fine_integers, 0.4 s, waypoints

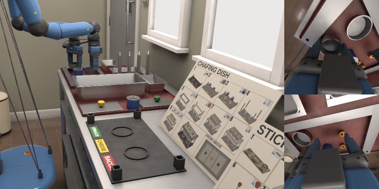R 489 -59 74, 0 0 -100, 0 -100 0, 82. L 401 88 53, 0 0 -100, 56 -83 0, 67. Base. Camera 148 -1739 490, 34 88 -32, 94 -35 4
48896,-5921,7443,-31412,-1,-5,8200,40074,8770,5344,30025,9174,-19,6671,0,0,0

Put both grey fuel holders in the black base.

48999,6391,5933,-31418,0,-12,8200,40068,20472,5953,30047,9186,-27,5800,-1,16,1
